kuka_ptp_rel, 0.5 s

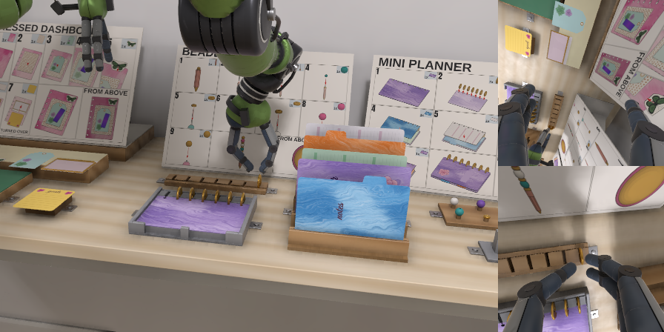R joints -4 25 56 32 -80 79, 619 -149 62, 11 -14 -98, 13 -98 16, 13, tips 0 -15 145, 12 15 147, -12 14 147. L joints -1 19 95 -10 -76 -157, 636 217 247, 0 -9 -100, 93 36 -3, 126, tips 0 75 145, 12 -74 147, -12 -74 147. Torso joints 772. Base. Camera -339 -434 434, 89 28 -35, 31 -95 3

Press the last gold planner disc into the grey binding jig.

R: PTP_REL {A1 0.14, A2 0.44, A3 -1.26, A4 0.09, A5 0.61, A6 -0.56}
L: PTP_REL {A1 -0.01, A2 0.04, A3 -0.09, A4 -0.01, A5 0.03, A6 0.02}
